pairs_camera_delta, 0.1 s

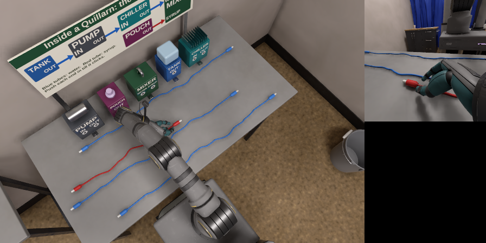R -53 22 1185, 62 -16 77, 56 78 -29, 9, tips 13 24 105, 13 54 105, 5 36 63. Base. Camera 1139, 2 -35 -94

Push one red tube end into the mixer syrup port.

position x=+6 y=+0 z=+12 rotation rx=+0.0 ry=+0.0 rz=-0.1 grip=-1 thumb thumb_x=+0 thumb_y=+0 thumb_z=+0 index index_x=+0 index_y=+0 index_z=+0 middle middle_x=+0 middle_y=+0 middle_z=+0 | base forward=+0 left=+0 turn_left=+0.0
